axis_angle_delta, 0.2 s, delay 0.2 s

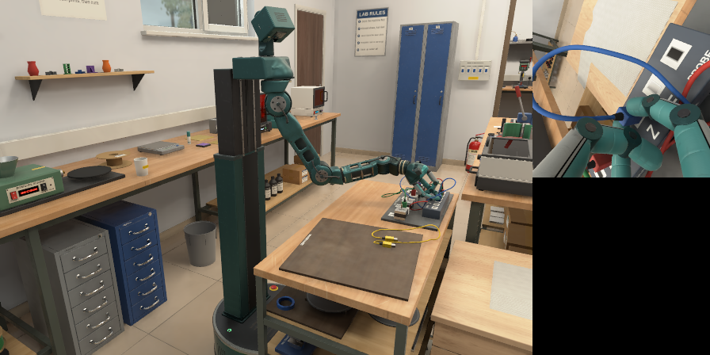R 672 226 73, 78 -2 -62, -62 7 -78, 23, tips 0 28 110, 13 8 151, -14 8 152. Base. Camera 861 -1283 593, -52 80 -30, 84 54 -2

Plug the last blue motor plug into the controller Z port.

position: 0.0 0.0 0.1; rotation: 0.63 -0.42 -0.65 0.2; gripper: 2.7; thumb: 0.0 0.0 0.2; index: 0.8 0.5 0.0; middle: 0.3 -0.2 -0.3
base: 0.0 0.0 0.0
